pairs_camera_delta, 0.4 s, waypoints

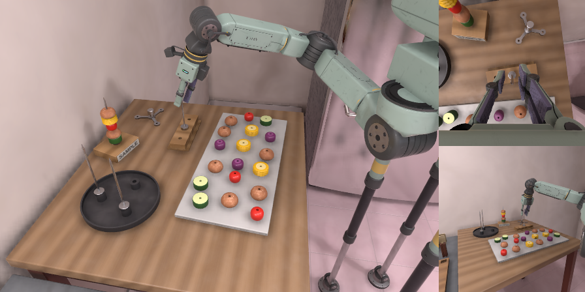R -117 -147 954, -33 65 68, 35 -59 73, 27. Base. Camera 613, -2 -78 -62

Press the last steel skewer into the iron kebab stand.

position x=+2 y=+60 z=+48 rotation rx=+0.1 ry=-0.5 rz=-0.5 | base forward=+0 left=+0 turn_left=+0.0
